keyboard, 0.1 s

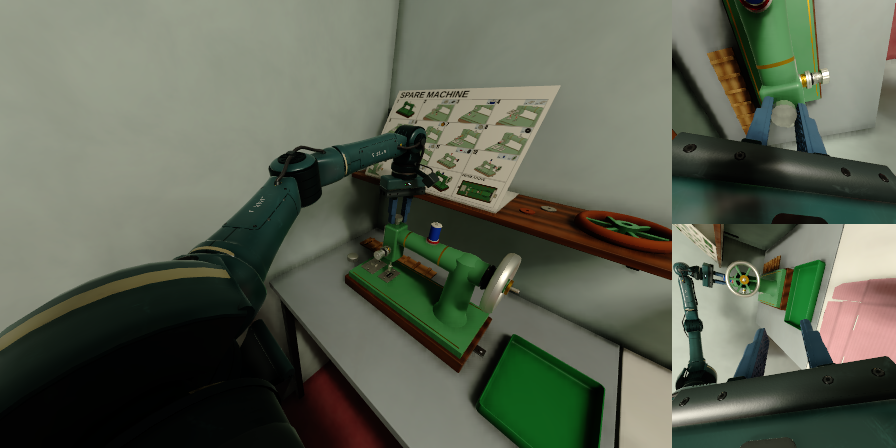R 595 326 -60, -38 35 85, 59 81 -7, 39. L 174 290 559, 0 100 -2, -96 -1 -26, 27. Base. Head 50 29. Camera 1357, 0 48 88, 100 0 0

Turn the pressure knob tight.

L> e10 x6
